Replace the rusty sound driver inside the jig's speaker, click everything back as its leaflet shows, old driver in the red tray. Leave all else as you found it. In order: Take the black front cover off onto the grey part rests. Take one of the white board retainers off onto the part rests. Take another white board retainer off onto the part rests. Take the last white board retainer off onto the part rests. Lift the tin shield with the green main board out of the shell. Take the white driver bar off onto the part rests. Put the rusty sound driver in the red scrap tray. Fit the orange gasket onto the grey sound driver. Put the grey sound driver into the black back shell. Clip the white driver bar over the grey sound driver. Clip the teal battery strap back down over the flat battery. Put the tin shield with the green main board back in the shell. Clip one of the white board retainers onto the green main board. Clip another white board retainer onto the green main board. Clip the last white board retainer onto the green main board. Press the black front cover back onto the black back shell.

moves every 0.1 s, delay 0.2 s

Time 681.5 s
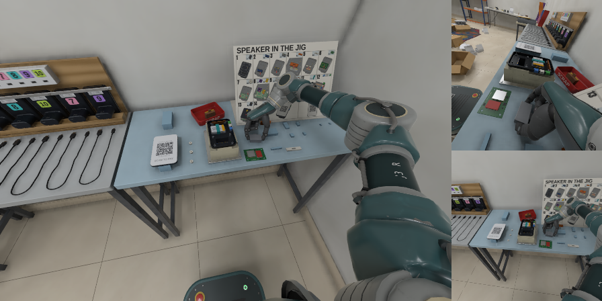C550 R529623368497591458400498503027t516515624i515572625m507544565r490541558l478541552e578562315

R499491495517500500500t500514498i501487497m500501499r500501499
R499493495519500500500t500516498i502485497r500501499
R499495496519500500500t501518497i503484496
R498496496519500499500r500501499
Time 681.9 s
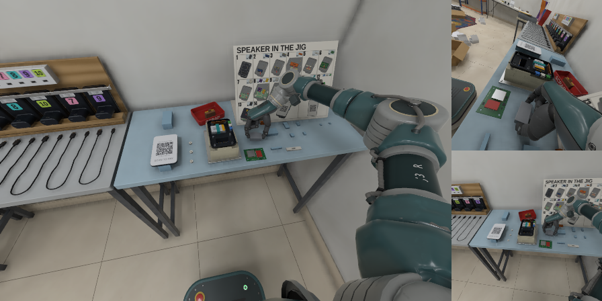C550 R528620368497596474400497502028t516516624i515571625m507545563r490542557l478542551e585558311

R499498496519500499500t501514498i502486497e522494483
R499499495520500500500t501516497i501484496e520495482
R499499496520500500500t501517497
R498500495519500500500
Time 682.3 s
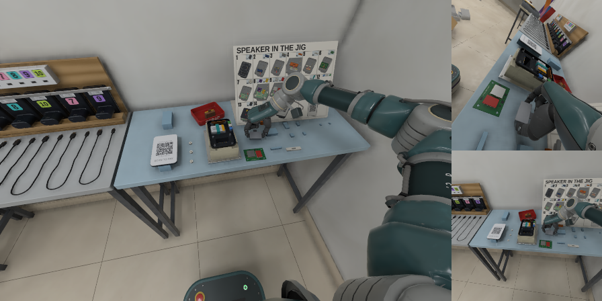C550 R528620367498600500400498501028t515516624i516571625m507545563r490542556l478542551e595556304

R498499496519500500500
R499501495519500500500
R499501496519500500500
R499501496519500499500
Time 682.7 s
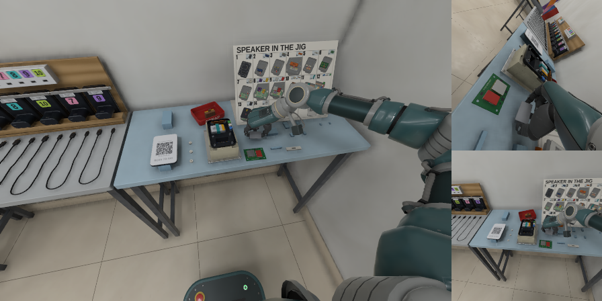C550 R528619367498596527400497501027t515516624i515571625m507545563r490543556l478542551e602554297

R499501496519500499500
R499501496520500500500
R499502496519500500500
R498502496519500500500
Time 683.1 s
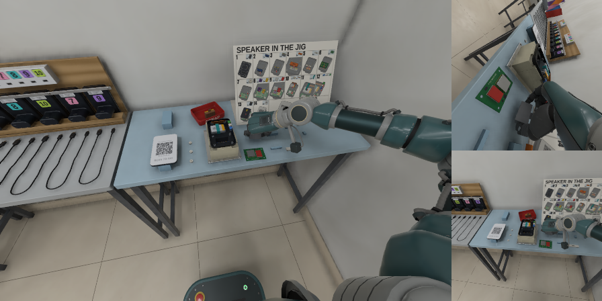C550 R527619367498586551400498500027t515516624i515571625m507545563r490543556l478542551e607555290

R498503496519500499500
R497504496519500499500
R498503496519499500500
R498503497519499500500
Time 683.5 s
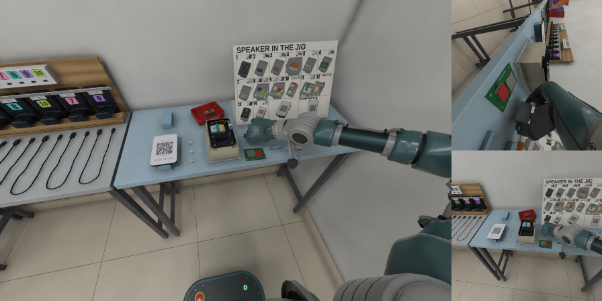C550 R527620367498570571400498500027t515516624i515571625m507545563r490543556l478542551e611557285

R500504497518500499500
R499504498518500499500
R499504499514500500500
R499503499508500500500
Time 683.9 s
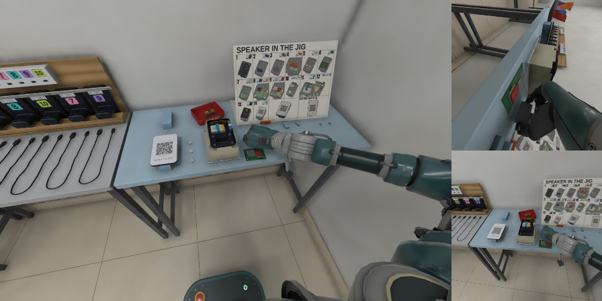C550 R527621367498551586400499499027t515516624i515571625m507545563r490543556l478542551e613568280

R500502500
R500501499
hold
R499500499
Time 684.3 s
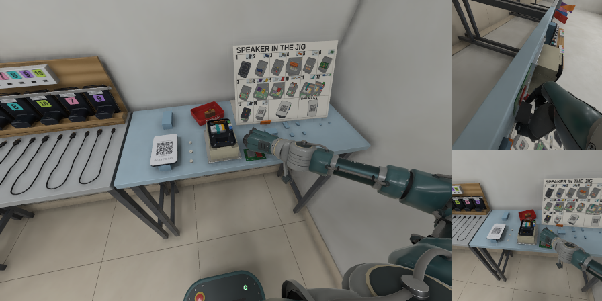C550 R527622367498542591400499498027t515516624i515571625m507545563r490543556l478542551e613576276

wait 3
R499500499t502522496i503480495
Rt503536490i505467488m500499501r500500501l501500501
Rt505544485i507460482
R500501499t503531492i502471490m499500500r500501500
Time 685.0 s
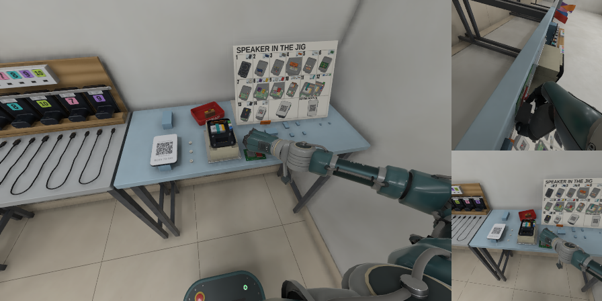C550 R526622367498542591400499498027t515516624i515571625m507545563r490543556l478542551e613576276

Rt503510499i496488497m500501499r500500499l500500499
Rt502499500i499501500
R499500499t500498500i499502500
Rt500498500i499502500
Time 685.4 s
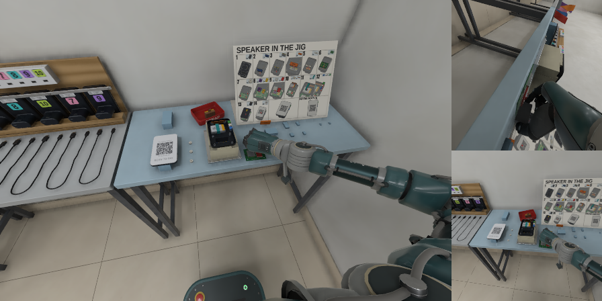C550 R527622367498542591400498498028t515516625i516571625m506545563r490543556l478542551e613576276

Rt500498500i499502500
Rt500495500i500507500m500499502r500499502l500499501
Rt500493500i500511500m500498506r500499504l500498505
Rt500495500m500498507l500499504
Rt500499500m500499507r500499506l501498504
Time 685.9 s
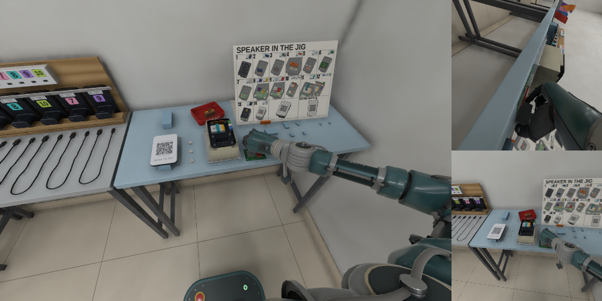C550 R527622367498542591400499498033t515512625i515575625m507545563r490542556l478541551e613576276

Rm500500506l501499504
Rr499500504l501499504
Rr499500502
Rr500500502
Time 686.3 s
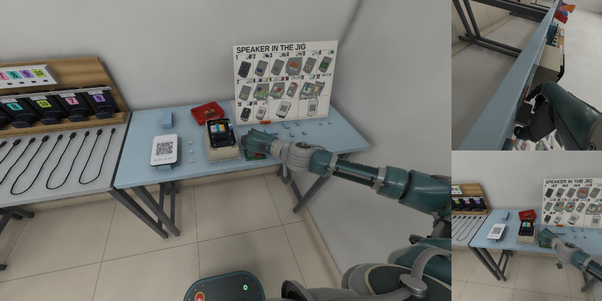C550 R527622367498542591400499498041t515508625i515585625m507543572r491541562l479539556e613576276

Rl500500501
Rr500500502
R499495497
R499488494
R500481494498500500500
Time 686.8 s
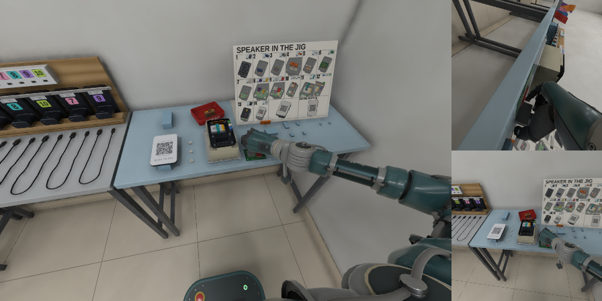C550 R527622367498542591400499498040t515509625i515585625m507543574r490541566l479539559e613576276

R501477496493499500500
R503476499489498499500
R505480503488498500500
R506486505488498500500
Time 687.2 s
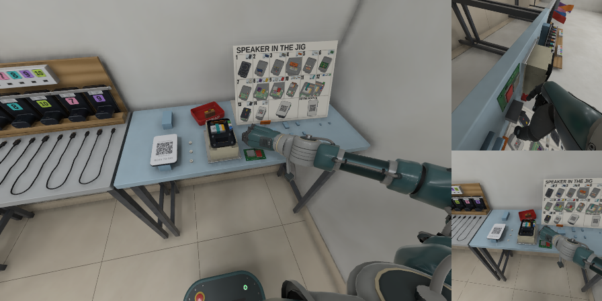C550 R527615365497547588400499498040t515509625i515585625m507543574r490541566l479539559e614570277

R507489507488499500500e498479507
R508491510489499500500i500499500e497485507
R510497514489498500500t500507500i500492500r500500499e495494510
R512501519489497499500t500501500i500498500e494499511
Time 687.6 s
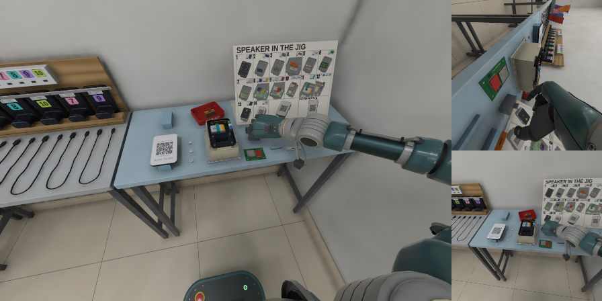C550 R530610368496561579400499496040t515509625i515585625m507543574r490541566l479539559e615558279

R512503521489497499500t500506500i500494500e492506513
R515505525487497500500t500498500i500503500e488509519
R520507532484497500500
R520507532485497500500r500500501
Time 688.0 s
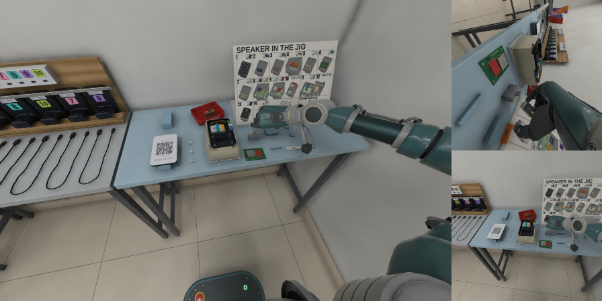C550 R535612375494572569400499492034t515513625i515580625m507543574r490541566l479539559e612557283

R515505526488498499500
R508503514493499499500
hold
hold
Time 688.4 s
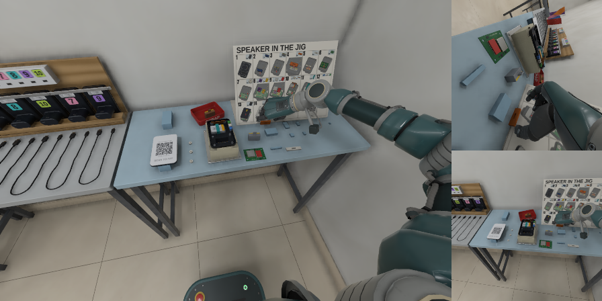C550 R542615386492584554401498489038t515510625i515583625m507543574r490541566l479539559e605560292

R500499499
hold
hold
hold
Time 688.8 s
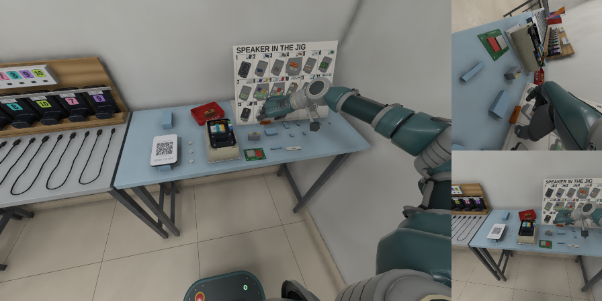C550 R543615387492584553401498489038t515510625i515583625m507543574r490541566l479539559e604560294

R499506502500499500500
R499512506500498500500
R499516507499498500500
R499514506500498500500
R499511503
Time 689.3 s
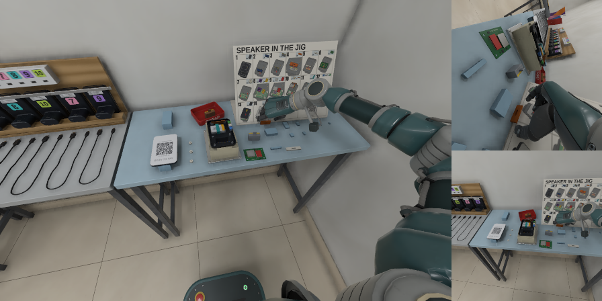C550 R543618388492585553401498488038t515510625i515583625m507543574r490541566l479539559e603562296

R499508502
hold
hold
R499500499
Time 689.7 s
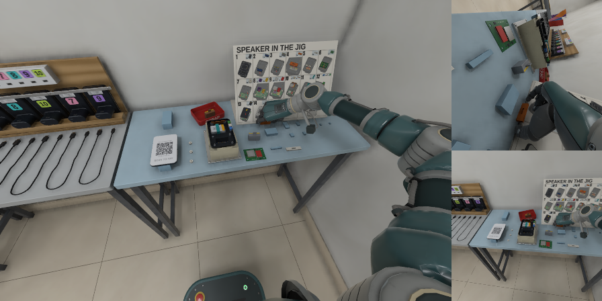C550 R543623390490585552401497486038t515510625i515583625m507543574r490541566l479539559e601564298

Rt500505500i500495500
hold
Ri500495500
Rt501505500i500495500
Ri500495500
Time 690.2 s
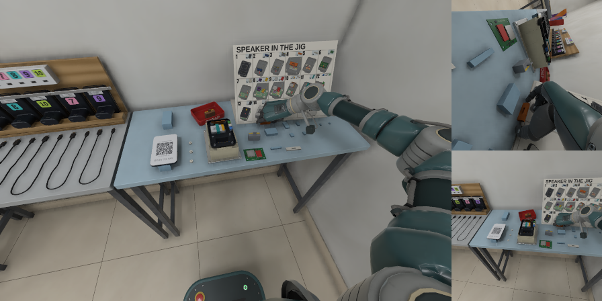C550 R543623391491585552401498486034t514512625i515579625m507543574r490541566l479539559e601565298

Ri500495500
Rt501505500i500495500
Ri500495500
Rt501505500i500495500
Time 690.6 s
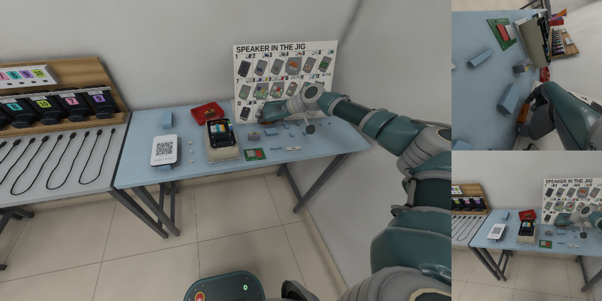C550 R543623391491585552401498486029t514514625i515574625m507543574r490541566l479539559e601565298

Rt501504499i500497499r500500499
Rt501509499i501493499m500500498r500500497l500501498
Rt501512498i501491498m500500497l501500497
Rm500500497r500500497l501501497
Rt501513499i501490498m500500497r500500497l501501498
Rt501510499i501491498m500500497r500500497l501501498
Rt501507499i500494499m500500497r500500497l500500498
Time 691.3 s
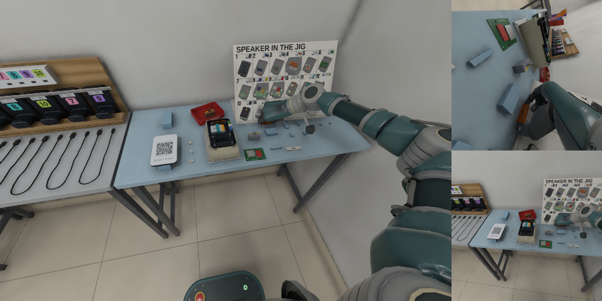C550 R543623391491585552401498486025t514516624i515570625m507543571r490541563l479540556e601565298

Rt501505499i500495499m500500497r500500497l500500498
R499498499m500501498r500501498
R500492497502500500500i501495499
R500486494505500501500t501506500m500500501r500501500l500500501
R502485488510499502500
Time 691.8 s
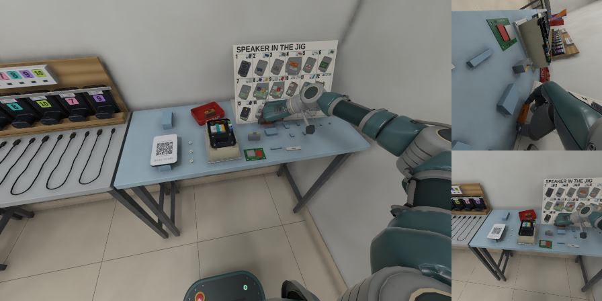C550 R543623391491585552401498486026t514516624i515571625m507544567r490541559l479540554e601565298

R504490482514498502500
R506496479518498502500r500500501
R506499478520498503500
R505502479521497503500t500508499i501493499m500500499
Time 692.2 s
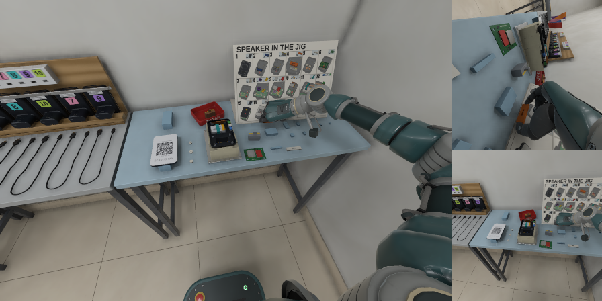C550 R544618387488578562401497485026t515516625i515571625m507544568r490541559l478540554e606564291

R505503480520497503500t500506499i501494499r500500499
R503505484516498502500t500508499i501493499l500500499
R502506488511499502500t500506499i500495499
R500504494506500501500m500500501l501500500
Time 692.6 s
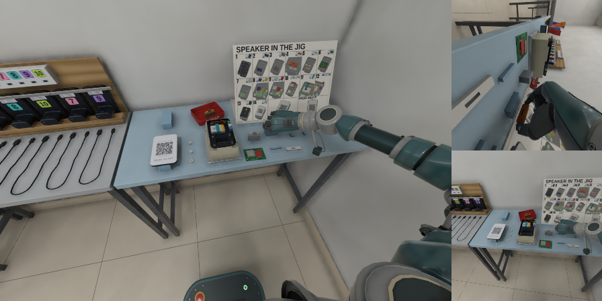C550 R546618380483557580402498481026t514516624i515571625m507544567r490541560l478540555e614567279

R500502498r500500501
Ri501494499
hold
hold
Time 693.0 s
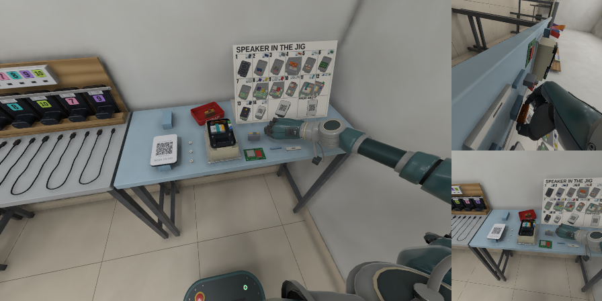C550 R547619377482548586402498480026t514517624i515571625m507544567r490541559l479540554e615569274

R499499500500499500500
R499500501
R499501500501500500500
R499501498502500500500
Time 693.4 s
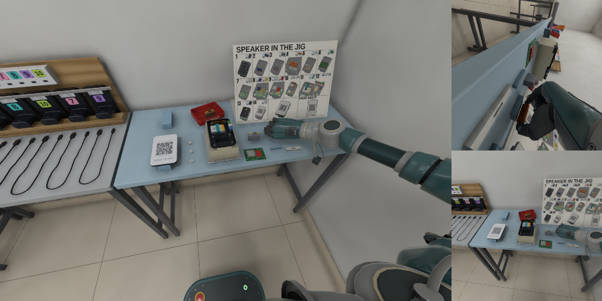C550 R546620378482549585402498480026t514517624i515571625m507544568r490541560l479540554e615569275

R499500497502500500500
R500500497502500500500e501506495
R500501497e500507497
R499501496501500500500e501506495
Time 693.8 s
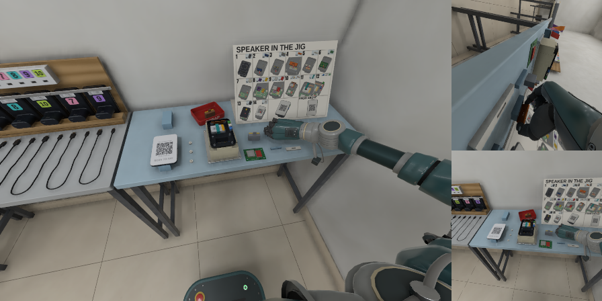C550 R546620378481547586402498479026t514517624i515571625m507544568r490541560l479540554e615570274

R499500498501500500500
Rt501504500i500496499
Rt500501500i500499500
Rt500499500i500501500
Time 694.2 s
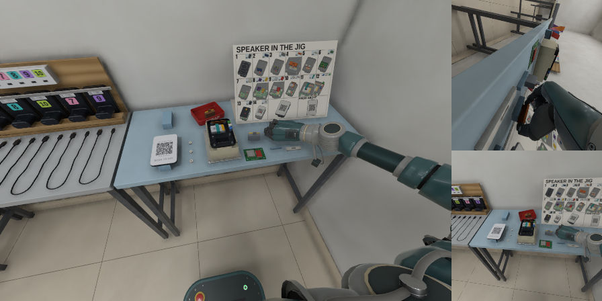C550 R547620377481545587402499480026t514516624i515571625m507544568r490541560l479540554e616572273

Rt500499500i500501500
R499499499t500498500i500502500
Rt500498500i500503500
Rt501495500i501507500m500500501r500500501l500500501
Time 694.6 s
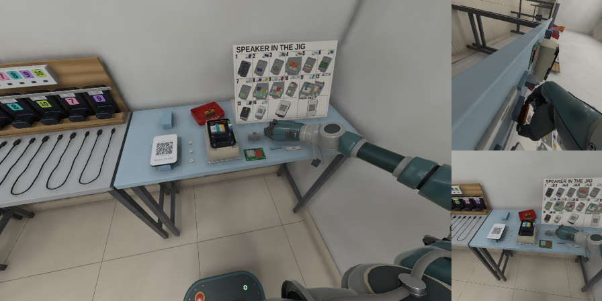C550 R547620377481545587402499480028t513515624i515573625m507544568r490541560l479540554e616572273

Rt501497500i500507500m500500504r500500502l500500502
Rt501499500i500505500m500500505r500500503l500500503
Rt501502500
Rm500500503r500500502
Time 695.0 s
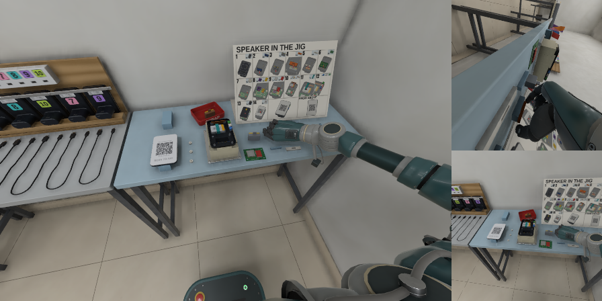C550 R547620377481545587402499480035t514511624i515579625m507544569r490541561l479540555e616572273

Rt501501500r500500502l500500502
hold
hold
R500489498497500499500r500499501l500499501
R500481498492500499500
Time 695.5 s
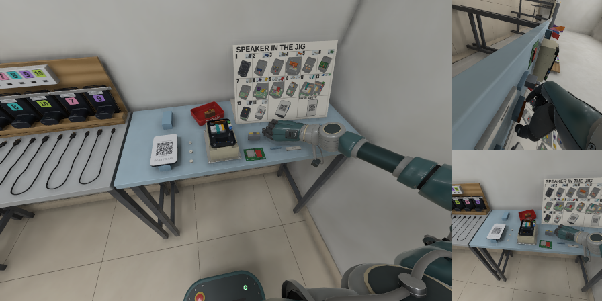C550 R547620377481545587402499480034t515513624i515581625m507544574r490541565l479540559e616572273

R500478499488503499500
R499485499484506499500
R498489500483508499500
R498491500482510499500
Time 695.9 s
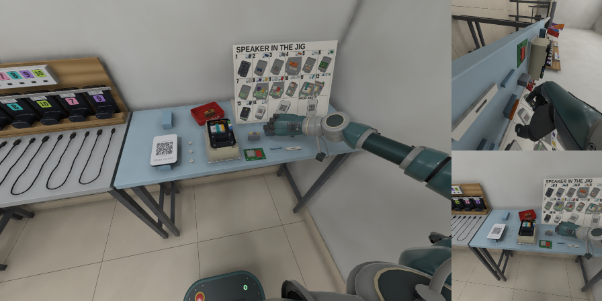C550 R547615376484556582402498482034t515513624i515581625m507544574r490540566l478539560e616568274

R497493500482510500500
R498493500482510500500
R498494500482510499500
R499494500483511499500
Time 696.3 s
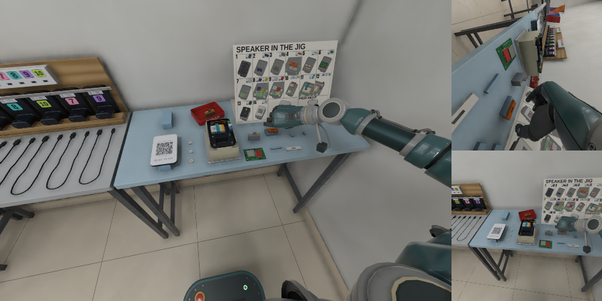C550 R547613376494574567400496495034t515513624i515581625m507544574r490540566l478539560e615564277

R498495501483510499500
R499496501483510500500
R498498501485512501500
R499499501489514502500
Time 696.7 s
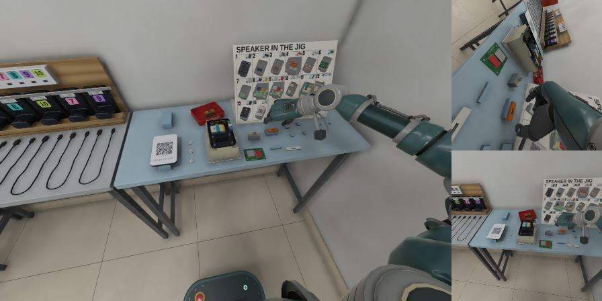C550 R547611376503588548401498510034t515513624i515581625m507544574r490540566l478539560e612563283

R499499500493516503500
R499499500495518504500
R499499500496519505500
R499499501496519505500
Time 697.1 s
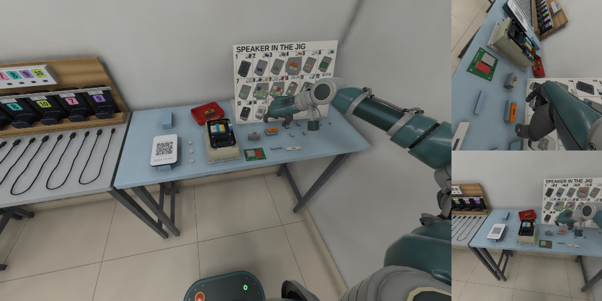C550 R548612376508594533405498530034t515513624i515581625m507544574r490540566l478539560e610562286

R499500500496519505500
R499500500496519505500
R500500500496519505500
R500500500496518505500
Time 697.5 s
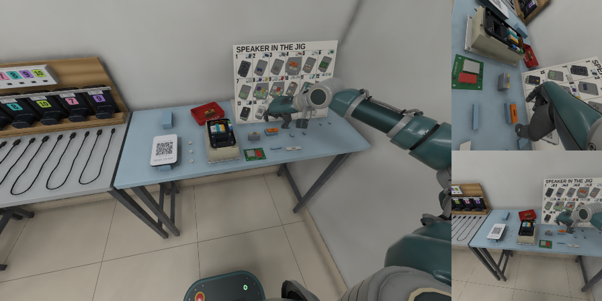C550 R548612377510596525416494554034t515513624i515581625m507544574r490540566l478539560e610561286

R500500501496519505500
R499501501496519505500
R499501501496519504500
R500501500496518504500
